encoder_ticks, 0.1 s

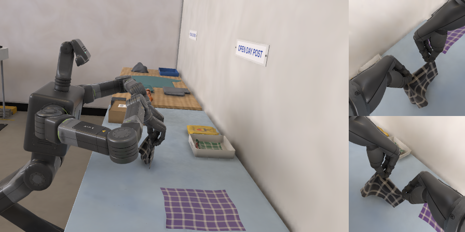R joints 98 36 -76 122 65 -78 74, 453 -22 157, -3 20 -98, 96 29 3, 0, tips 15 39 125, 21 52 126, 4 49 125, -13 47 121, -28 49 109. L joints 107 46 -87 125 70 -68 71, 453 70 157, -3 -21 -98, -95 30 -3, 0, tips 15 -41 125, 21 -50 126, 4 -50 126, -12 -47 122, -28 -49 110. Torso joints 202. Base. Camera 358 -1380 674, 12 95 -28, 99 -10 10
3161,2458,1179,3437,2783,1159,2885,0,15,39,125,21,52,126,4,49,125,-13,47,121,-28,49,109,3267,2577,1061,3469,2848,1278,2851,0,15,-41,125,21,-50,126,4,-50,126,-12,-47,122,-28,-49,110,202,0,0,2048

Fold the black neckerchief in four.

3141,2456,1158,3405,2779,1187,2866,0,17,59,118,20,40,122,4,46,123,-13,47,121,-28,49,109,3238,2570,1047,3436,2843,1299,2830,0,17,-59,118,20,-40,122,5,-45,123,-12,-47,122,-28,-49,110,201,0,0,2048
